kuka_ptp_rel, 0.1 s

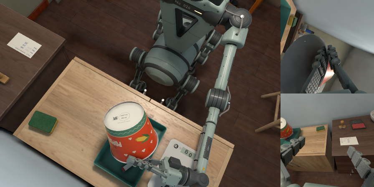R joints 12 75 59 122 94 -98 -139, 410 -430 294, 88 14 -45, -4 -93 -37, 116. L joints 71 13 -7 31 -64 81 51, 795 113 181, 23 -94 27, 59 35 72, 5. Torso joints 199. Camera 877 129 959, -34 -13 -93, -50 87 6

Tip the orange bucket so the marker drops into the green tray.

L: PTP_REL {A1 -0.05, A2 0.10, A3 -0.58, A4 0.82, A5 -0.61, A6 0.19, A7 -1.16}
L: GRIP(0.0)
